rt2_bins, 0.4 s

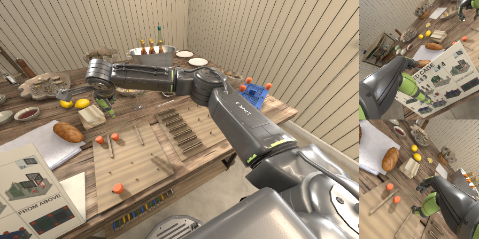R 584 65 185, 1 -2 -100, 94 34 0, 47, tips 15 16 124, 24 78 126, 6 78 125, -10 41 66, -22 40 59. L 354 414 323, 1 -1 -100, -100 0 -1, 96, tips 15 12 123, 21 -106 124, 4 -106 125, -13 -107 122, -28 -104 102. Base. Camera 96 -32 545, 64 -30 -71, -42 -91 0

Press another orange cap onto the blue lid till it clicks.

0 135 188 109 128 127 166 128 128 128 128 128 128 128 128 128 128 128 128 128 128 128 128 128 128 128 128 128 128 0 128 128 128 128 128 128 128 128 128 128 128 128 128 128 128 128 128 128
